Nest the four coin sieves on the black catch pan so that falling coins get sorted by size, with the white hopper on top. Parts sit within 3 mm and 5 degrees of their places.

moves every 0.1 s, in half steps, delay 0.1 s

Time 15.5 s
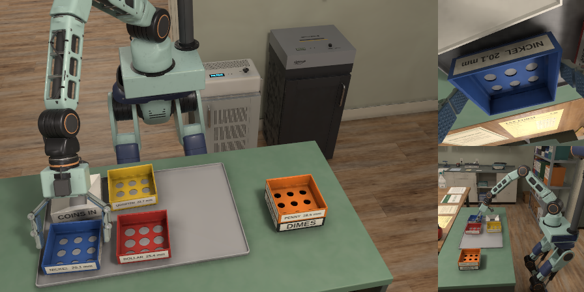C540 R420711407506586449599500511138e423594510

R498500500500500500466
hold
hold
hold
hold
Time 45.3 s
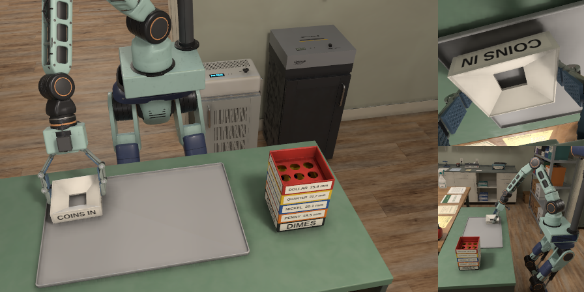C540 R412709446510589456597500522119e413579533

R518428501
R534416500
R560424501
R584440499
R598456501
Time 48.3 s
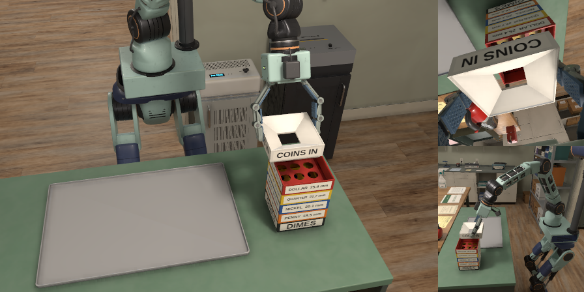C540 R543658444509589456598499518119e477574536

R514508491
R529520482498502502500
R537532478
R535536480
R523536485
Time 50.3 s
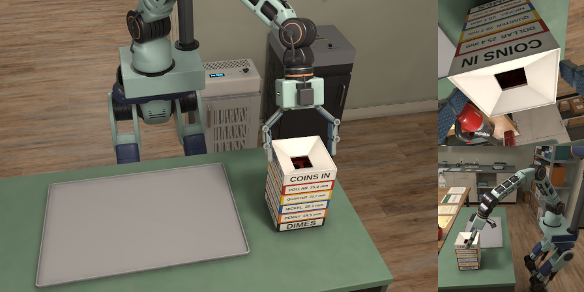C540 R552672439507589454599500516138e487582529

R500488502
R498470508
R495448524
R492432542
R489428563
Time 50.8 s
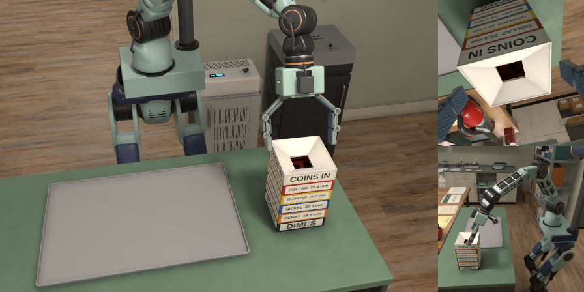C540 R551661444507589454599500516138e483578535

R487440581
R485452589
R485460585
R486470569502500502500
R491478551
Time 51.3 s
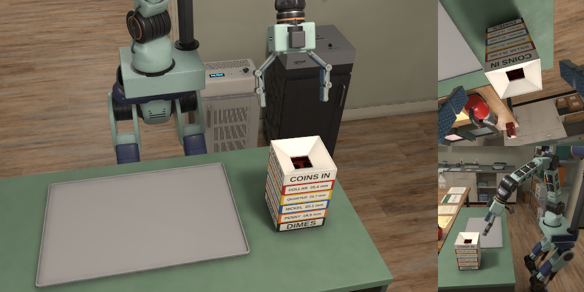C540 R547648465508588454599500517138e474568550

R496486532
hold
hold
R500502498
hold
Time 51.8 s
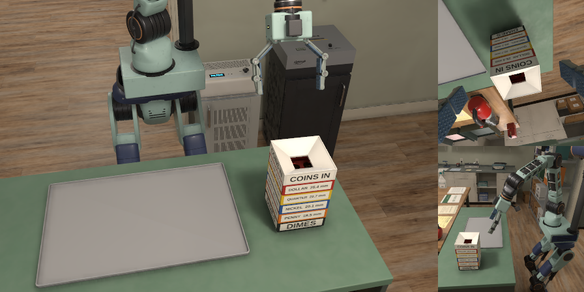C540 R547646469507589455599501516138e472566553

hold
hold
hold
hold
hold
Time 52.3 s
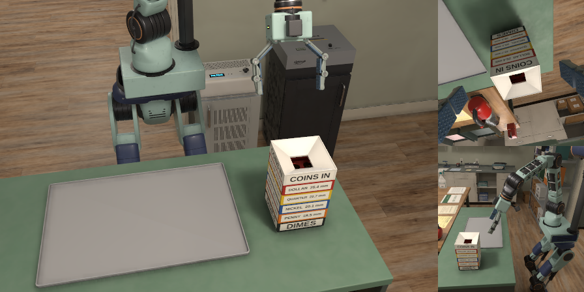C540 R547646469507589455599501516138e472566553

hold
hold
hold
hold
hold
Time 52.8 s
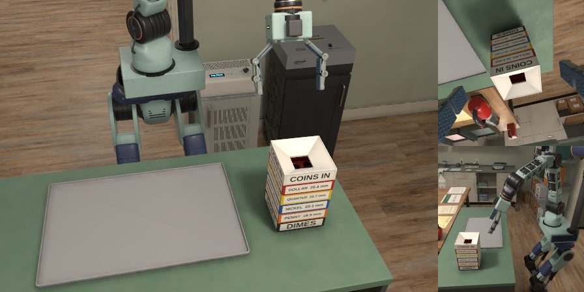C540 R547646469507589455599501516138e472566553

done
